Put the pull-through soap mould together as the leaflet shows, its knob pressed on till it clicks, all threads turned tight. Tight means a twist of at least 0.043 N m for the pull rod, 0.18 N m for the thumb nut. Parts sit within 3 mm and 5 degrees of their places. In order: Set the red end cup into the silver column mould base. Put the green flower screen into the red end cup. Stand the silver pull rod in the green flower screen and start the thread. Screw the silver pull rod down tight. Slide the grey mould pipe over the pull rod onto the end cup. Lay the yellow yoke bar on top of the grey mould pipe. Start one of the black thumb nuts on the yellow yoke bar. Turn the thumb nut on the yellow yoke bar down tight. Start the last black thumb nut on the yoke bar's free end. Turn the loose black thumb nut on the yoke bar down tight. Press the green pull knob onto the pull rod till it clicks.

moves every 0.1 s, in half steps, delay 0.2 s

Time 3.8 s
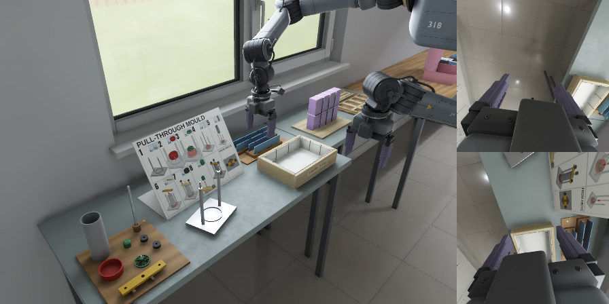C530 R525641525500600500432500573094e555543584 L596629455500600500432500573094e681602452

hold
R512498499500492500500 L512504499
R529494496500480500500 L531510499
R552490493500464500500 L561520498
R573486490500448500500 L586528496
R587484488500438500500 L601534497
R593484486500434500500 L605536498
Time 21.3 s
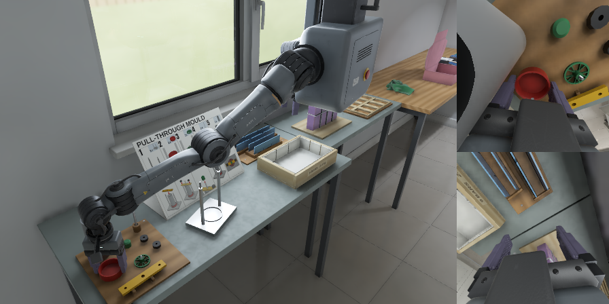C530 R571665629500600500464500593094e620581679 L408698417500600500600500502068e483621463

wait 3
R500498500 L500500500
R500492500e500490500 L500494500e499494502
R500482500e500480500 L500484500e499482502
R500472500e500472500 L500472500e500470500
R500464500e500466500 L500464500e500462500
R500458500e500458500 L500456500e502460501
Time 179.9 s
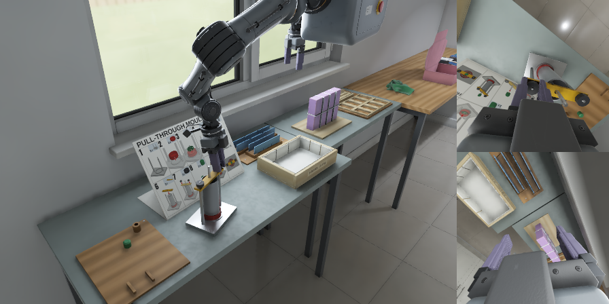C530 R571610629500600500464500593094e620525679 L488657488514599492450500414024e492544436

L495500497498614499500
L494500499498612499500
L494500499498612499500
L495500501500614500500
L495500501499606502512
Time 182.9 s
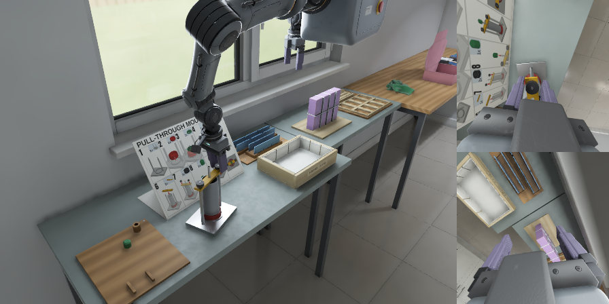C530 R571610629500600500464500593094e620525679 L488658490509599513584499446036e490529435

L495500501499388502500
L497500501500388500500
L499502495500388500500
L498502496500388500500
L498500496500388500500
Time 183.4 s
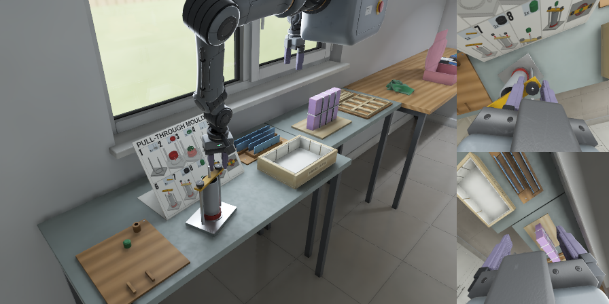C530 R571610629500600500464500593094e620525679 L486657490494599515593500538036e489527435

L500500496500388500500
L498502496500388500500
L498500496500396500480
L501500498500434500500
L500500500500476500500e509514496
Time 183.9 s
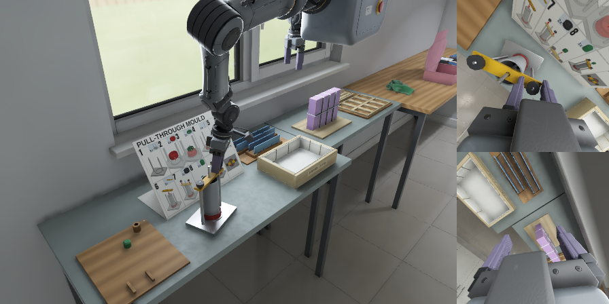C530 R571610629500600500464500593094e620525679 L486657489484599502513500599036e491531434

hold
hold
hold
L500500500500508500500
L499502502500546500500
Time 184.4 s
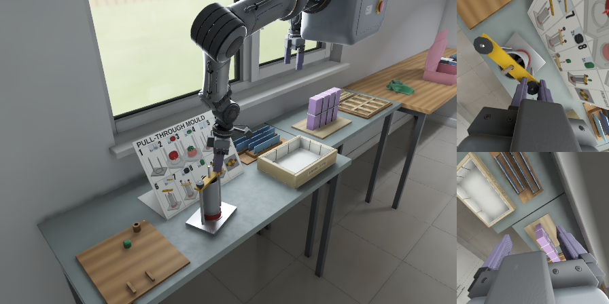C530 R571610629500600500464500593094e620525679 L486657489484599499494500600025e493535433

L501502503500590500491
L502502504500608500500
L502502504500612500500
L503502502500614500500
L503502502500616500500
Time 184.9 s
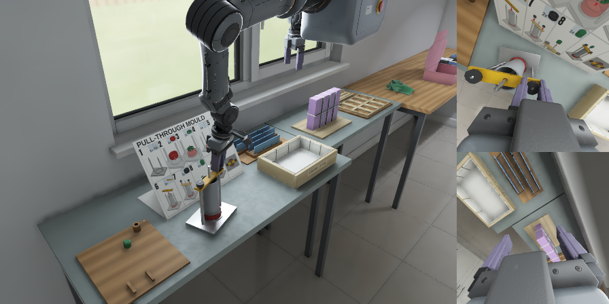C530 R571610629500600500464500593094e620525679 L486657490487599509555500583024e491530434

L504502500500614500500
L504502500500614500500
L504502500501616498500
L504502498501616498500
L504502498503614499500
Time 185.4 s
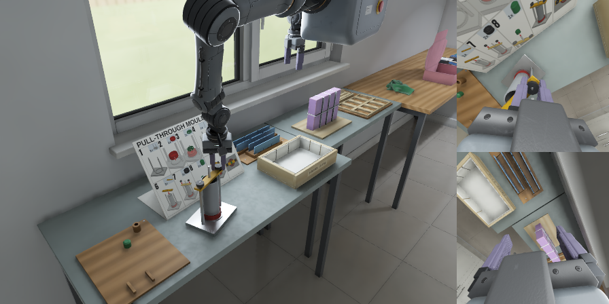C530 R571610629500600500464500593094e620525679 L487657490501599515600500492024e489527435

L504502498501614498500
L503502495501616498500
L503502495501614498500
L500502496501612498500
L499502495501614498500
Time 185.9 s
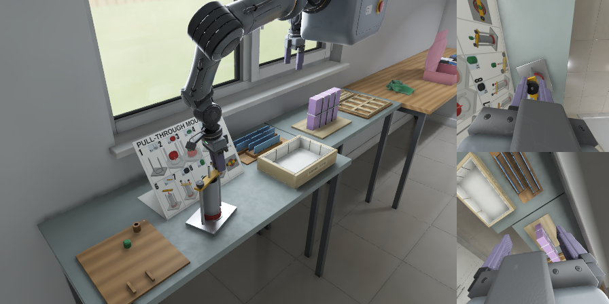C530 R571610629500600500464500593094e620525679 L488657490515599506542499409025e491534434

L499502495501614498500
L499502495501614498500
L498502496499614497500
L496502495498614499500
L495502497498614499500
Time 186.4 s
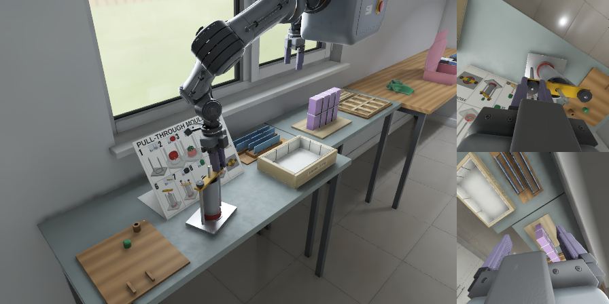C530 R571610629500600500464500593094e620525679 L488657488513599491442500419024e492544436

L495502497498614499500
L494502499498614499500
L496502500497614501500
L495502501497614501500
L495502501497608501512
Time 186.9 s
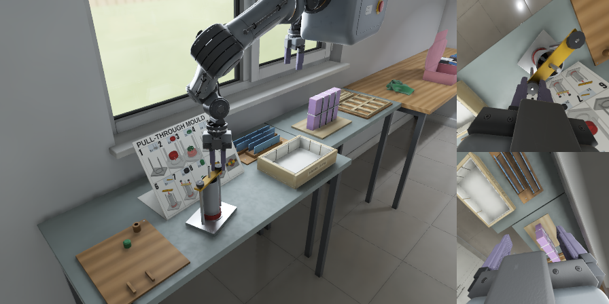C530 R571610629500600500464500593094e620525679 L487657488499599485401500511024e492546438

L497502501497570501500
L498502499497528501500
hold
hold
L499502502500500500500
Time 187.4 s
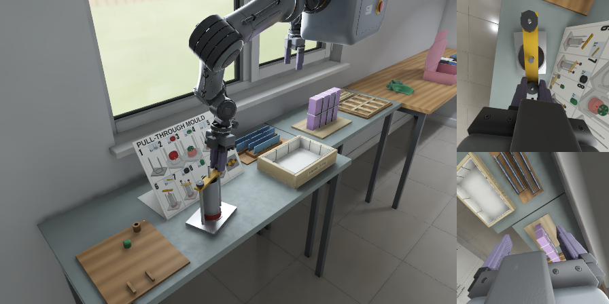C530 R571610629500600500464500593094e620525679 L486657488489599488427500568026e491541436

hold
hold
hold
hold
L501500498500454500500
L504500498500406500500
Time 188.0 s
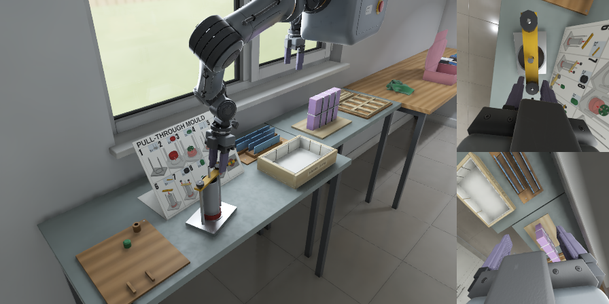C530 R571610629500600500464500593094e620525679 L486658488489599488427500568036e491541436

L503500499500388500500e507534507
L503500499498388499500
L505500499498388499500
L503500502499388502500
L502500501499388502500
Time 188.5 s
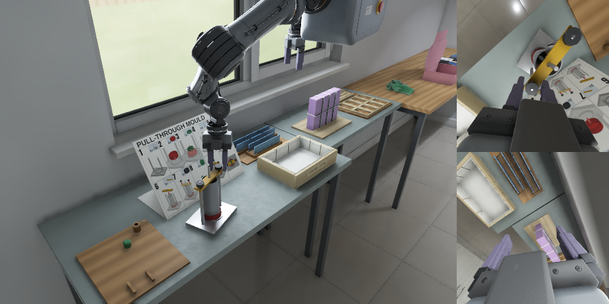C530 R571610629500600500464500593094e620525679 L488658488503599484401501488037e492548438

L504502500499388502500
L504502500500388500500
L505502499500388500500
L505502499498388499500
L505502503500388500500
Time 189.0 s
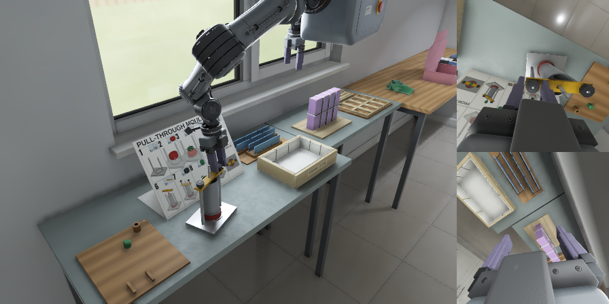C530 R571610629500600500464500593094e620525679 L488657489515599494462500407036e492543436

L501502505500388500500
L502502504501388498500
L504502505502388501500
L504502505502388501500
L501502505500388500500
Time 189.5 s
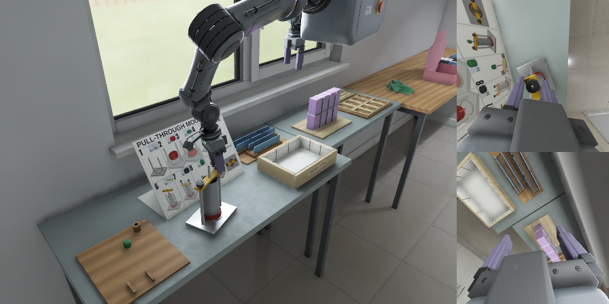C530 R571610629500600500464500593094e620525679 L487657489514599508554499416036e491534434

L493500503500388500500
L493500500500388500500
L496500500500388500500
L501500494500388500500
L506502494498388499500
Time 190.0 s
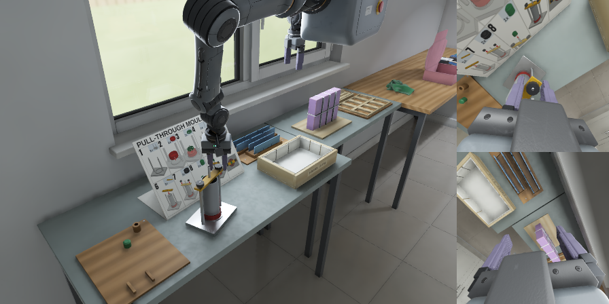C530 R571610629500600500464500593094e620525679 L486658491499599517600500505037e489527435

L500502496498388499500
L500502496500388500500
L499502497500388500500
L499502497500396500480
L500502500500436500500
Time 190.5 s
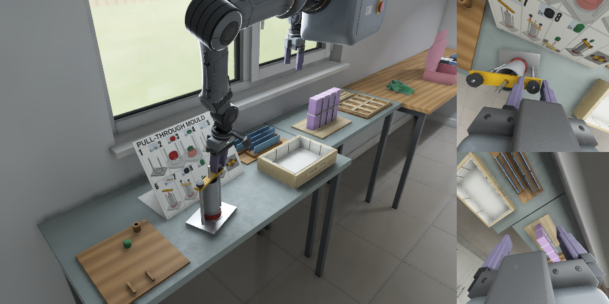C530 R571610629500600500464500593094e620525679 L486657489485599507545500590037e491530434

L498502499500476500500
L498500499
hold
L498502499500502500500
L500502500500510500500
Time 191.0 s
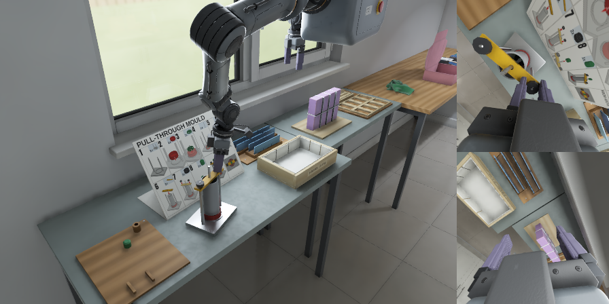C530 R571610629500600500464500593094e620525679 L486657489484599499495500600025e492535434

L499502502500550500491
L501502503500594500500
L501502503500616500500
L502502504500622500500
L503502502502622501500
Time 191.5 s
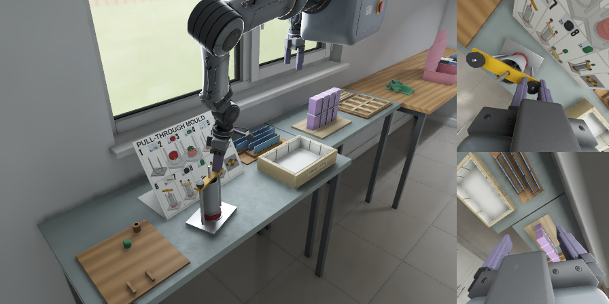C530 R571610629500600500464500593094e620525679 L486657489485599505530500595024e491531434

L503502502502622501500
L503502502502624501500
L504504500503624499500
L505502499503622499500
L505502499503622499500
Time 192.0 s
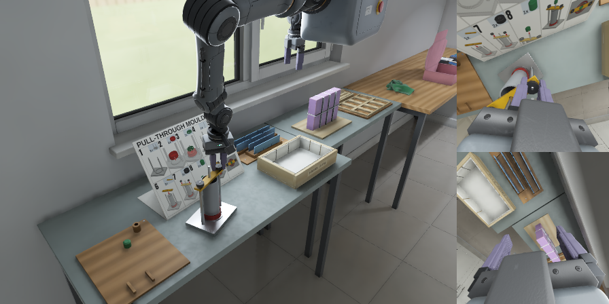C530 R571610629500600500464500593094e620525679 L487657490498599515599500515024e489527435

L504504498504622498500
L505504496502622497500
L503504495501622498500e515552498
L503504495501620498500
L501504494501620498500
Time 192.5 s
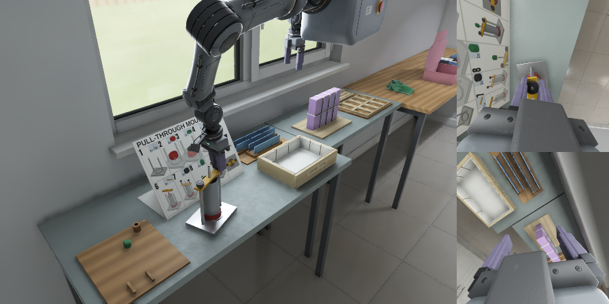C530 R571610629500600500464500593094e620525679 L488657490513599508557500418025e491533435

L501504494501620498500
L499504495499620497500
L499504495499622497500
L497504493499624497500
L496504495497624498500
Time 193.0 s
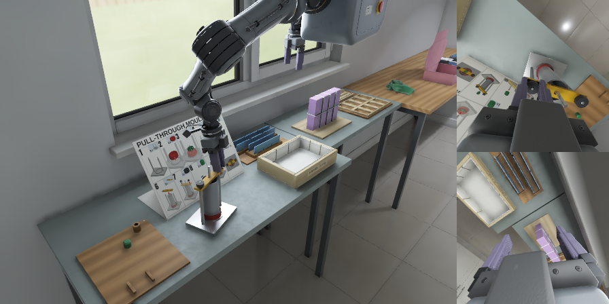C530 R571610629500600500464500593094e620525679 L488657488513599493453500412024e493544436

L496504495498622499500
L495504497498612499515
L497504498497574501500
L498504499497532501500
hold
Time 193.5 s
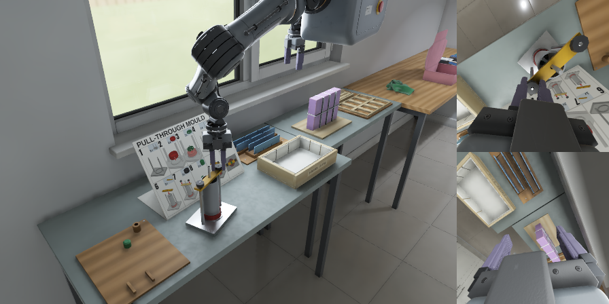C530 R571610629500600500464500593094e620525679 L487657488499599485400500508024e492546437

hold
hold
hold
L504502498
hold
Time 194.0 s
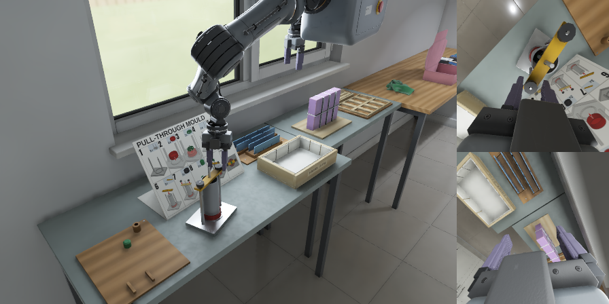C530 R571610629500600500464500593094e620525679 L487658488497599484401500516039e492547438

hold
hold
L501498503509466501500
L501498505517430503500
L500498504521418504500
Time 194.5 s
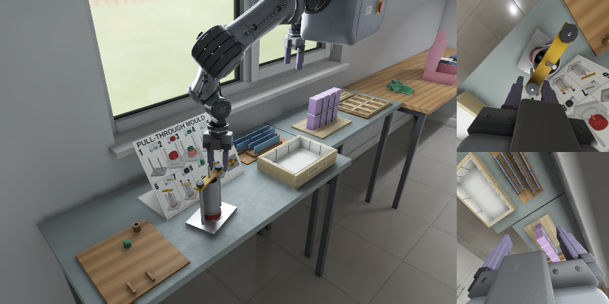C530 R571610629500600500464500593094e620525679 L487658488498599485401500513039e492546438

L501498505521424504500
L499498502512450503500
L499500502506478501477
hold
hold
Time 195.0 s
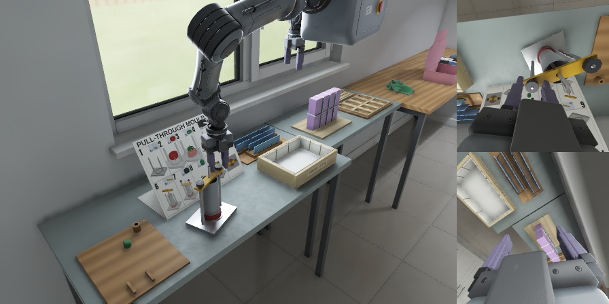C530 R571610629500600500464500593094e620525679 L487657489500600499411500454039e491535435

hold
hold
hold
L500500500500508500500
L500500500500542500500
L500500500500582500500
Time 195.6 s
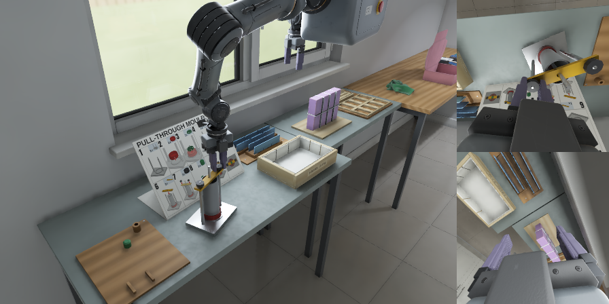C530 R571610629500600500464500593094e620525679 L487657489500600500412500453025e491535435

L500500500500602500500
L500500500500602500500
L500500500500590500500
L500500500500574500500
L500500500500548500500
